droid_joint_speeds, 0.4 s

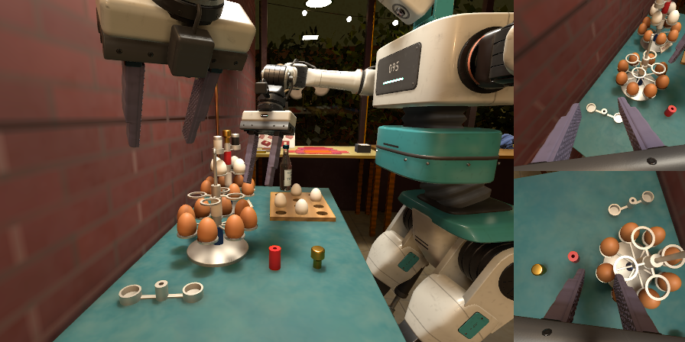R joints 97 12 -100 91 -89 62 18, 483 76 185, 17 30 -94, 88 -48 1, 47. L joints 88 61 -73 66 -61 76 -54, 608 347 316, 38 -60 -71, -84 -54 0, 59. Torso joints 292. Base. Camera 483 698 339, 1 -98 -21, -100 0 -1

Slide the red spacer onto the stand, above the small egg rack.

[-0.27, -0.41, -0.20, -0.13, -0.36, -0.21, 0.38, 0.64, 0.00, 0.00, 0.00, 0.00, 0.00, 0.00, 0.00, 0.54, 0.000, 0.000, 0.000, 0.000]
